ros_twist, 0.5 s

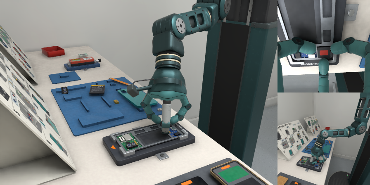R 377 96 20, -3 -4 -100, -71 -70 5, 27, tips 0 -23 137, 19 11 137, -18 10 136. Base. Camera 807 496 369, -59 -70 -40, -76 65 0

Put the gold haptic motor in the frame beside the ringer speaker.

twist: {linear: {x: 0.000, y: 0.000, z: 0.022}, angular: {x: 0.00, y: 0.00, z: 0.00}}
gripper: {position: 0.029}
thumb: {thumb_x: 0.000, thumb_y: 0.002, thumb_z: 0.000}
index: {index_x: 0.000, index_y: 0.000, index_z: 0.000}
middle: {middle_x: 0.000, middle_y: 0.000, middle_z: 0.000}
cmd_vel: {linear: {x: 0.000, y: 0.000}, angular: {z: 0.000}}
